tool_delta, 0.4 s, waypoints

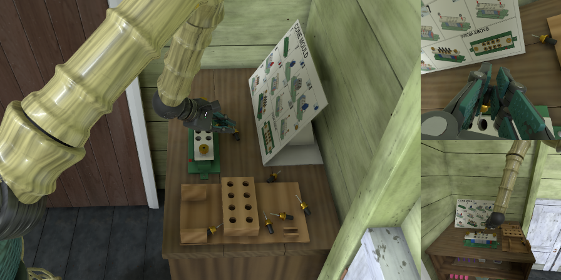R 46 896 868, 67 68 29, -18 53 -83, 12. Base. Camera 1852, 0 74 67, 100 0 0

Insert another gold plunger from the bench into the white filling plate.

R467472468521538462496 B500500500
